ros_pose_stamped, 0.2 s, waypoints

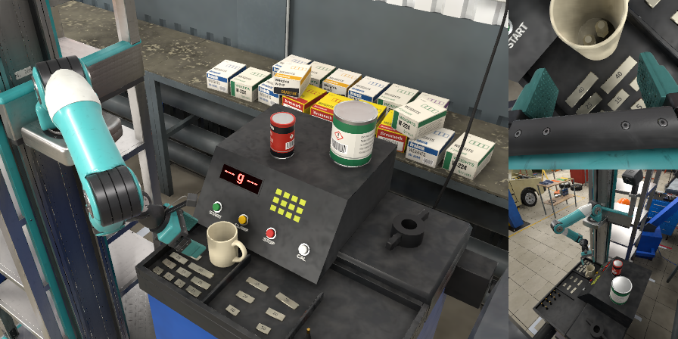R 483 -1 94, 43 55 -71, 79 -62 0, 94. Camera 1184 -689 1021, -48 65 -59, 81 59 -1
pose: {position: {x: 0.4832, y: -0.0008, z: 0.0945}, orientation: {x: -0.831, y: -0.405, z: -0.342, w: 0.166}}
gripper: {position: 0.0940}

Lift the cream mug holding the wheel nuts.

pose: {position: {x: 0.4958, y: 0.0109, z: 0.0794}, orientation: {x: -0.831, y: -0.405, z: -0.342, w: 0.166}}
